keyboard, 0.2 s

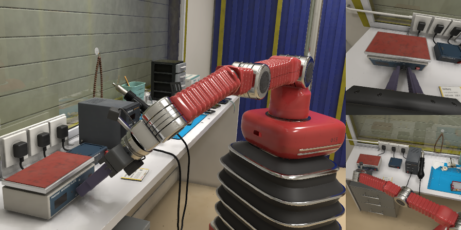R -195 394 780, -68 70 21, 31 2 95, 25. Camera 424, 1 25 97, 100 -4 0

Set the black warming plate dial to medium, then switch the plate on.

-
